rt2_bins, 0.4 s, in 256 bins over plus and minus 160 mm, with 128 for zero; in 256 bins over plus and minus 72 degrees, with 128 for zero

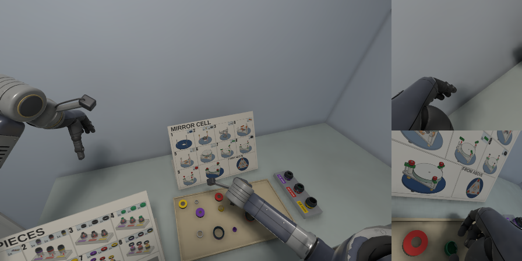R 465 -279 28, 0 0 -100, 79 -61 0, 19, tips 17 23 106, 17 70 108, 7 43 74, -10 40 66, -21 39 59. L 568 210 364, 0 0 -100, -100 0 0, 96, tips 15 12 123, 21 -106 124, 4 -106 125, -13 -107 122, -28 -104 102. Base. Camera 117 -21 716, 75 -19 -63, -24 -97 0

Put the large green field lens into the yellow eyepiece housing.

0 128 127 116 128 128 128 205 128 128 128 128 128 128 128 128 128 128 128 128 128 128 128 128 128 128 128 128 128 0 128 128 128 128 128 128 128 128 128 128 128 128 128 128 128 128 128 128
